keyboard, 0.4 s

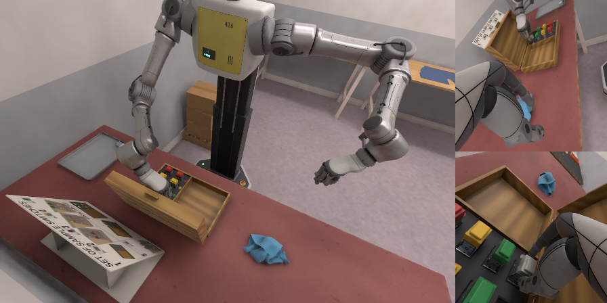R -205 779 470, -4 100 -8, 90 0 -44, 20, tips 14 25 134, 16 77 136, 7 47 80, -11 44 70. L 417 585 453, -1 100 0, 99 1 11, 21, tips 14 -25 134, 17 -76 136, 7 -47 80, -11 -44 71. Base. Camera 847, 7 71 70, 100 -10 0

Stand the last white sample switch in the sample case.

R> a1 r43 w2 x1
